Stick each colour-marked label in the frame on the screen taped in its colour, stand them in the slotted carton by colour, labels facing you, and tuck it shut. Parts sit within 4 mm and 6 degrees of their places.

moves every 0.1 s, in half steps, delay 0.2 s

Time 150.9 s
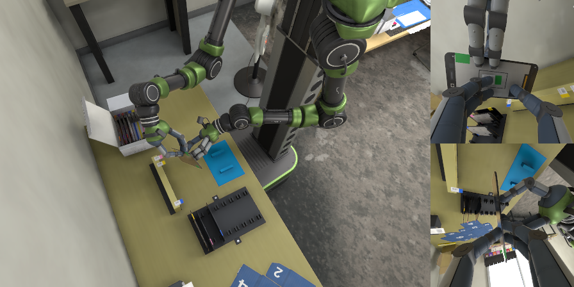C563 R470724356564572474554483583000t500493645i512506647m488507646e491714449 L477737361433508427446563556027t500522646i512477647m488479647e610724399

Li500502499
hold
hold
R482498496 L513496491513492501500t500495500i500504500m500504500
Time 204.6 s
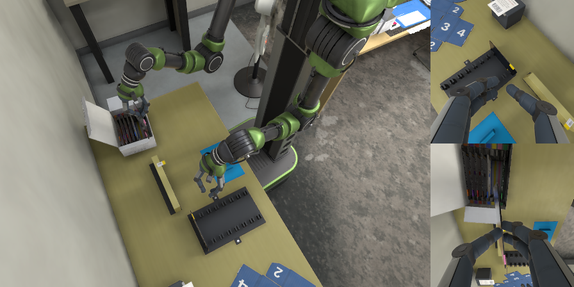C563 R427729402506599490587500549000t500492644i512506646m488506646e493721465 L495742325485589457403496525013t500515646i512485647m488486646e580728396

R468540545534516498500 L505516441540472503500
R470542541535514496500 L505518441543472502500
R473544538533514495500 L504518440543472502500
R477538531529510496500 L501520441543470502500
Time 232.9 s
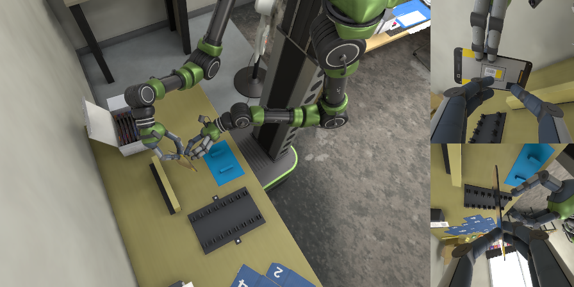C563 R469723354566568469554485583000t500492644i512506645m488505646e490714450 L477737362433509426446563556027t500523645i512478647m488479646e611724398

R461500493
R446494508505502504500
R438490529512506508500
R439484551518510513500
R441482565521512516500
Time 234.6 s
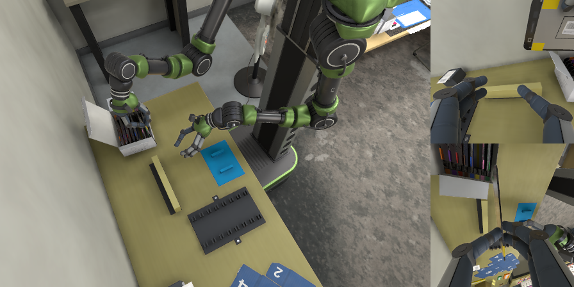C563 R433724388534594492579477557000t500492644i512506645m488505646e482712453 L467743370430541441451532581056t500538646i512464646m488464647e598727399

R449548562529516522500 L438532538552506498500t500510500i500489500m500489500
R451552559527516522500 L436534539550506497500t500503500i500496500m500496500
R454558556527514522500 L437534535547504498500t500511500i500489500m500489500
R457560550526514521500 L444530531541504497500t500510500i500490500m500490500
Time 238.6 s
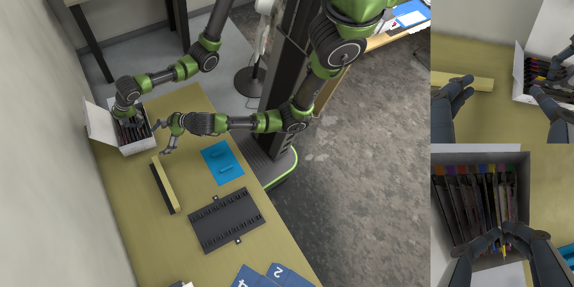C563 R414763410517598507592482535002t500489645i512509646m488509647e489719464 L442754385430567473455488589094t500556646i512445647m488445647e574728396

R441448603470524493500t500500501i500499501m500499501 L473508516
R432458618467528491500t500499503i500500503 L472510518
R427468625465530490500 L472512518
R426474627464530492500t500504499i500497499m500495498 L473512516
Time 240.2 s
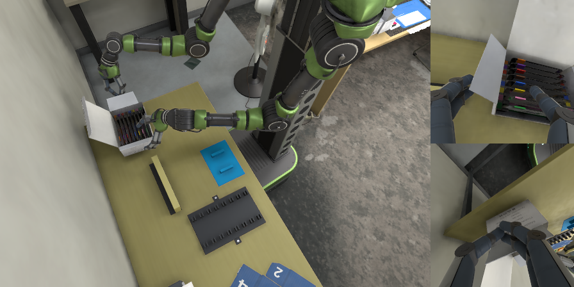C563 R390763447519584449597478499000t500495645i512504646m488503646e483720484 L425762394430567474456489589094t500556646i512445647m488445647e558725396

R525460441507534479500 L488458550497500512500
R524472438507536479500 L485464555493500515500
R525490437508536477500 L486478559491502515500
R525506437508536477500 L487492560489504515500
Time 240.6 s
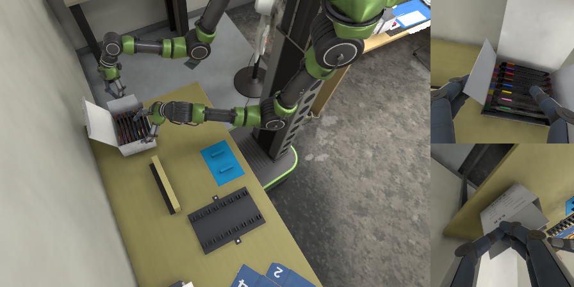C563 R393756438519584449593468481000t500495645i512504646m488503646e483720480 L422756401427563473456488589094t500556646i512445646m488445647e557725398

R524520443508536477500 L490506555485508513500
R520528452507536479500 L493516548482510509500
R517530464507532481500 L496524538480512504500
R512528475508526484500 L499528530479514501500
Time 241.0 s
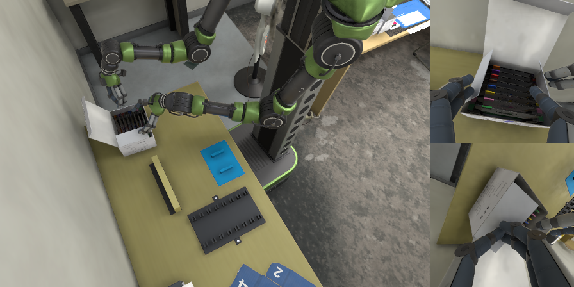C563 R397757428519584449582458461000t500495645i512504646m488503646e482719476 L419755410422556471459491591095t500556646i512445646m488444647e556725400

R509518486505518489500 L501528522478514501500
Rt500509496i500492497m500493497 L503528517478512499500
R503502497t500516491i500486493m500487493 L506520511485510500500
Rt500519489i500484492m500484492 L506512507490506498500
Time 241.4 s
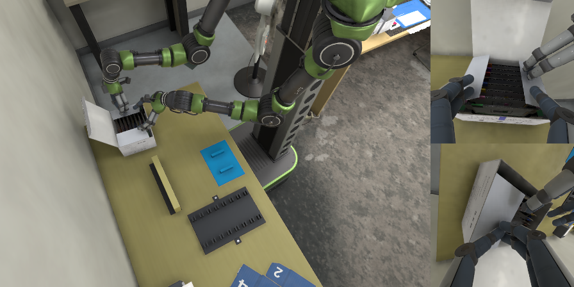C563 R398762424519584449572453449000t500495645i512504646m488503646e481718474 L419759415420551470466501594095t500556646i512445646m488444647e555724401

Rt500517490i500486493m500486492
Rt500517490i500486492m500486492
Rt500516491i500487493m500487493
Rt500514492i500488494m500488494
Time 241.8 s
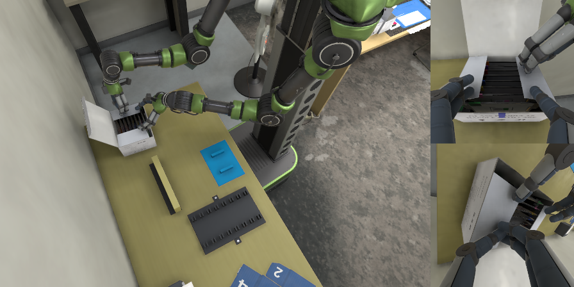C563 R399762424519584449571452448000t500498643i512501645m488501645e481718474 L419761416419550470469507595095t500556646i512445646m488444647e555724401

Rt500508496i500493497m500493497
Rt500501499i500498499m500498499
Rt500497501i500502500m500501500
Ri500501500m500501500
R503498497
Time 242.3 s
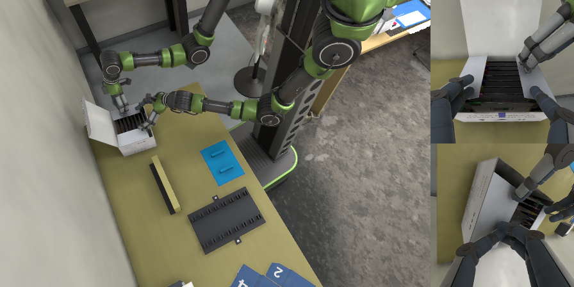C563 R398762424519584449571452448000t500496644i512502646m488502646e481718474 L419761416419551470469508595095t500556646i512445646m488444647e555724401

hold
hold
hold
hold
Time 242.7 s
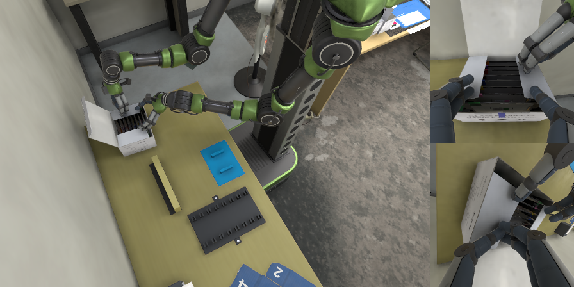C563 R399762424519584449571452448000t500495644i512503646m488503646e481718474 L419761416419551470469508595095t500556646i512445646m488444647e555724401

R496494509497506497500 L503498499
R488490521493514492500
R476486537488526488500
R468484549483534485500 L503498499
R459482554482540483500
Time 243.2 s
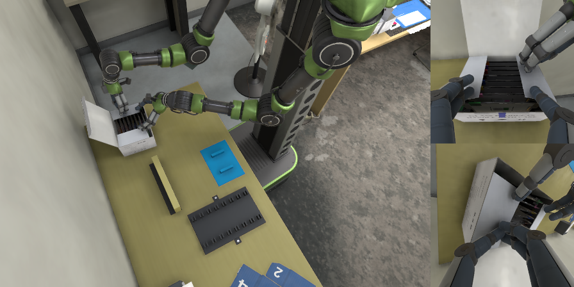C563 R397761426519582446568450446000t500495644i512503646m488503646e479718475 L419761416419551470469507595095t500556646i512445646m488444647e555724401

R452482551480542482500
R445484538480544482500
R439488527478544481500
R432492513478544481500
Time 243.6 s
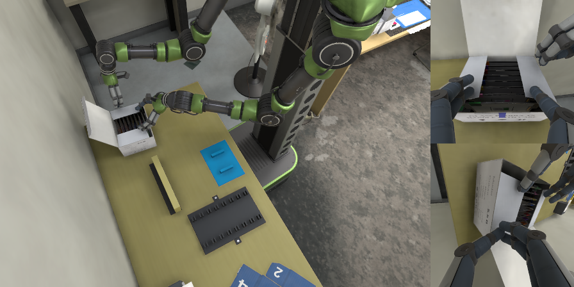C563 R390759433513574434549438439000t500495644i512503646m488503646e475716479 L419761416419551470469508595095t500556646i512445646m488444647e555724401

R428492499478542481500
R421492481480542482500
R416492463480542482500
R414492449480542482500
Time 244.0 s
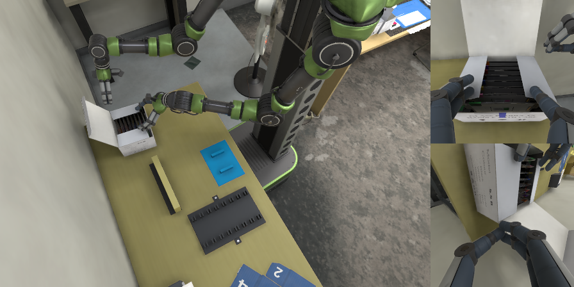C563 R378757435504564424527426439000t500495644i512503646m488503646e465710480 L419761416419551470469508595095t500556646i512445646m488444647e555724401

R420492441482542483500
R446492435483540483500
R479492437484536486500
R511486448486528487500
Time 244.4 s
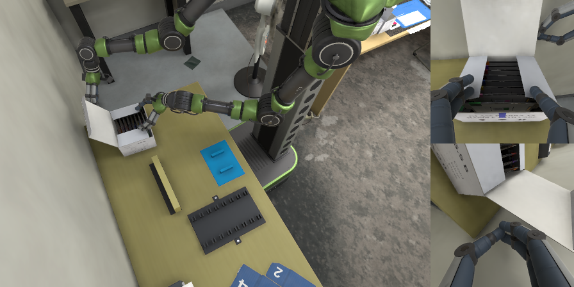C563 R364757427491556417505417444000t500495644i512503646m488503646e454700477 L419761416419551470469508595095t500556646i512445646m488444647e555724401

R533474462491520491500
R546462482496508494500
R553454500502500496500
R558450514503494497500
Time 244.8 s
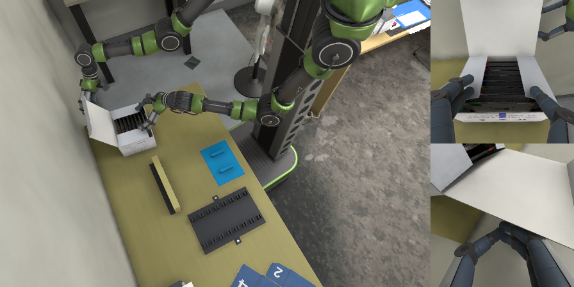C563 R365754419482551416490414450000t500495644i512503646m488503646e459704475 L419761416419551470469507595095t500556646i512445646m488444647e555724401

R564452519505490498500
R568456520507488499500
R570460521509486500500
R573466518510484498500
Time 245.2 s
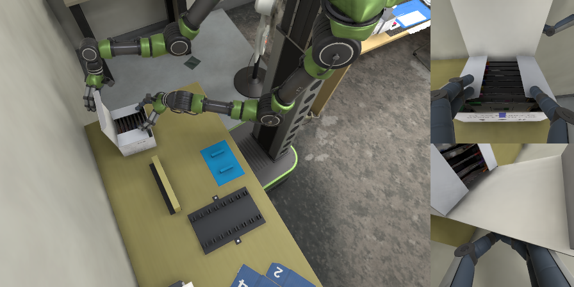C563 R374747421485553417491415448000t500495644i512503646m488503646e466710477 L419761416419551470469508595095t500556646i512445646m488444647e555724401

R574472517512484499500
R577482516512484497500
R577490514512486499500 L506498501
R577502514512488499500 L518496504
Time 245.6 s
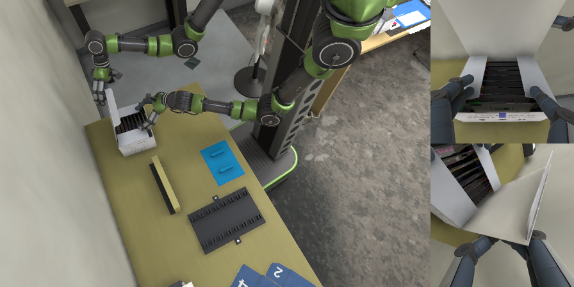C563 R385742424492558419495419442000t500495644i512503646m488503646e472714478 L419761416419551470469508595095t500556646i512445646m488444647e555724401

R576510513512488499500 L535494505499500502500
R567516511512490499500 L553496496498496504500
R559520510512490499500 L567498480497492505500
R552526507511492501500 L571502465498490508500
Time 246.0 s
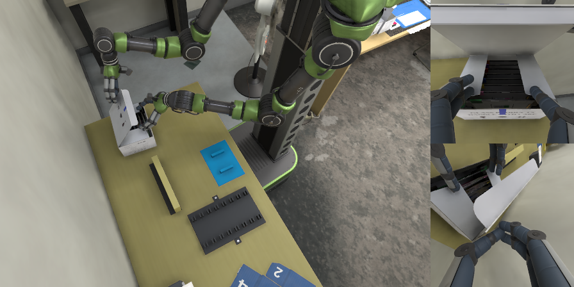C563 R397742426498564423498423436000t500495644i512503646m488503646e479718478 L422761417419550470469508595095t500556646i512445646m488444647e559726401

R547528504511494501500 L574504455498488510500
R545534503511494501500 L570504453496488509500
R540536503511494501500 L564504457496488509500
R538538504511494501500 L547502469
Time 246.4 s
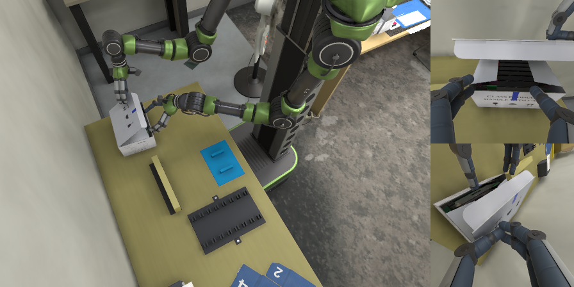C563 R405747428501568427501427432000t500495644i512503646m488503646e485721479 L433761411419547465464507593095t500556646i512445646m488444647e571728399

R534540503509494500500 L529502480
R528536502
R519528502504496500500
R513518501
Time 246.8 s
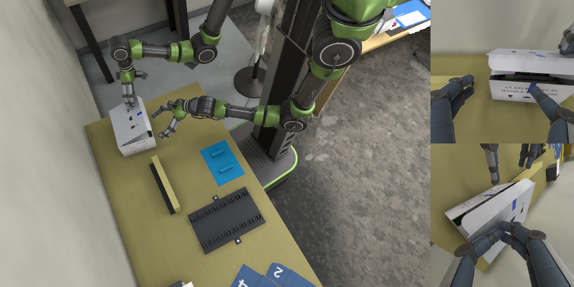C563 R411753428503572431503431428000t500495644i512503646m488503646e490723479 L440762406419543461460507591095t500556646i512445646m488444647e578728397

hold
hold
hold
hold
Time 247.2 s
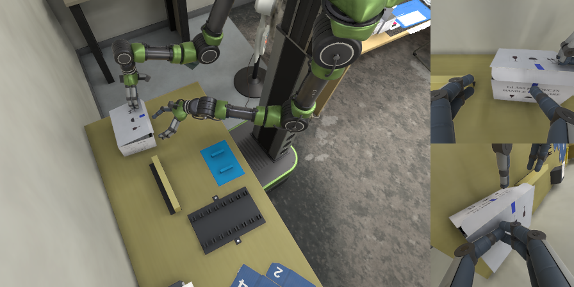C563 R413757428504573432504432427000t500495644i512503646m488503646e491723479 L440762406419543460460508591095t500556646i512445646m488444647e578728397

L488498497
L477498494
L471498491
R500498500500502500500 L474500490
Rt500499500 L477500492
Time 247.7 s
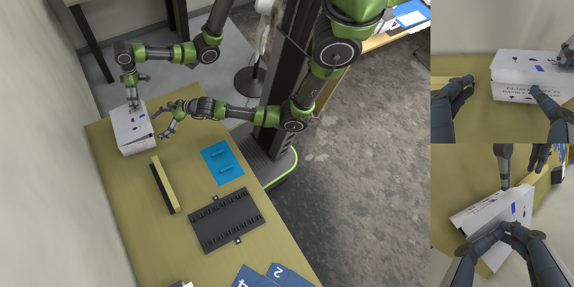C563 R413757428504573432504432427000t500495644i512503646m488503646e491723479 L439762406419543460460508591095t500556646i512445646m488444647e576728398

R502498501501502503500 L480500491
R504502502
R504506500i500499500 Lt500501500
R504510500500500500500 L500500500
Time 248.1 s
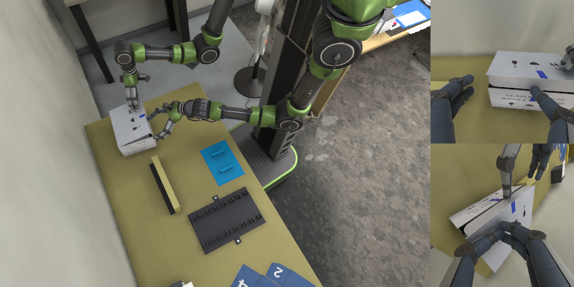C563 R413756429503573432504432427000t500495644i512503646m488503646e492723480 L434762404419543461460508591095t500556646i512445646m488444647e572728398

R506512501 L504498502500498500500
R506512501 L515498505
R506514501t500506497i500494497m500495497 L529494509
R506516501t500514492i500488494m500489494 L540488503
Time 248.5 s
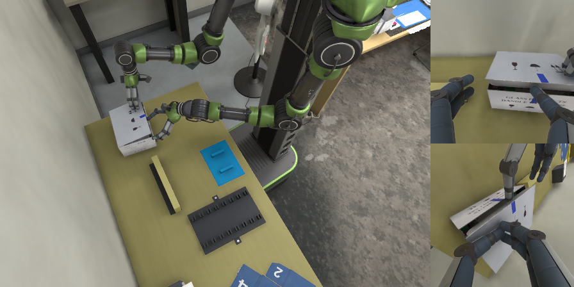C563 R413758429503573432504432427000t500495643i512503646m488503646e492724480 L434762404419544460460508591095t500557646i512445646m488444647e572728398

R506514501t500509495i500492496m500493496 L548484496500500500500
R506514501t500501499i500498499m500499499 L551476484
R504514502t500496501i500501500m500502501 L554470474
R502514501t500497501m500502501 L555466466
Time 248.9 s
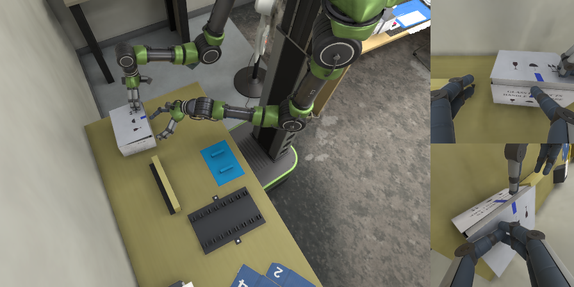C563 R414761429503573432504432427000t500497642i512502645m488502645e493724480 L440761404419544460459508591096t500557646i512445646m488444647e579728397

R502514501i500501500 L557462463
R503516499 L557462463
R504512500 L557462463
R504494500t500505498i500494498m500495498 L555462462
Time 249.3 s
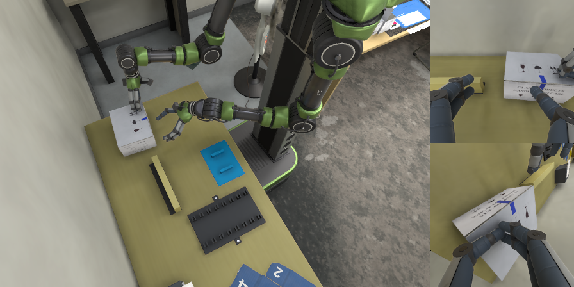C563 R414763429503573432504432427000t500496642i512503645m488503646e494724480 L449755399419544460460508591096t500557646i512445646m488444647e588728396

R503472503t500507496i500491496m500492496 L553464461
R500454515496500500500t500502499i500496498m500496498 L546468466
R494444532491500500500t500494501i500505500m500506500 L538472476
R489446557487500500500t500480503i500519502m500519502 L525482485
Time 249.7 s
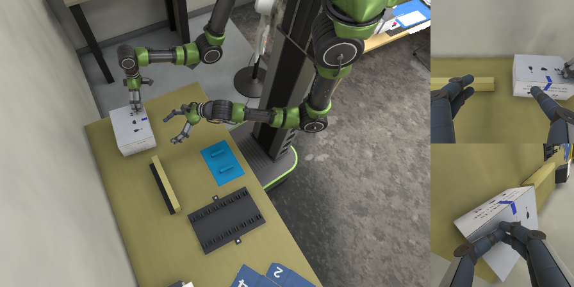C563 R414762429503573432504432427000t500497642i512502645m488502645e494724480 L457750393419544460460508591096t500557646i512445646m488444647e597727396

R485448575483500499500t500487503i500511502m500512502 L514490493
R481452584481500498500t500484502i500515501m500515501
R481456584481500498500t500494501i500507501m500507501
R486466564487500500500t500488500i500513500m500513500
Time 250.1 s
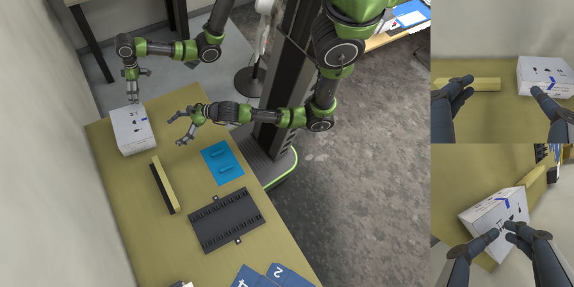C563 R412753438503568427503427432015t500483644i512515647m488515647e492724484 L461747390419544460460508591096t500557646i512445646m488444647e600726397

R491478542491500500500t500491500i500510500
Rt500493500
R500494509m500503500
hold
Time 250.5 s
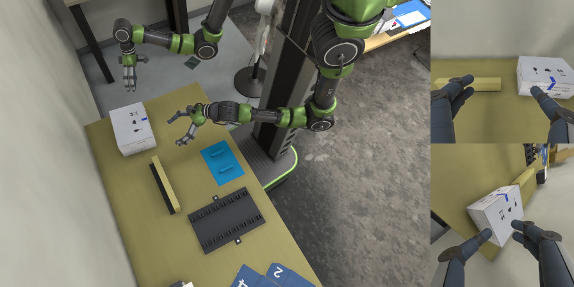C563 R409748447504562422503422438036t500472645i512525647m488526647e491723487 L461747390419544460459508591096t500557646i512445646m488444647e600726397

Rt500500501
Rt500501501i500499500m500499500
hold
Rt500501500
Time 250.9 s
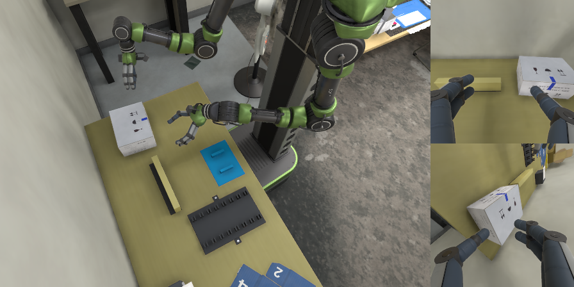C563 R409748449504562422503421438042t500470645i512529647m488529647e490723487 L461747390419544460459508591096t500557646i512445646m488444647e600726397

hold
hold
hold
hold
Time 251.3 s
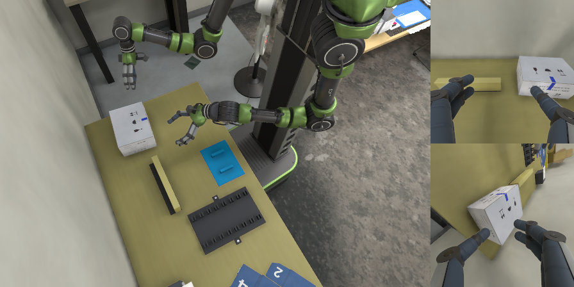C563 R409748449504562422503421438040t500471646i512528647m488528647e490723487 L461747390419544460459508591096t500557646i512445646m488444647e600726397

hold
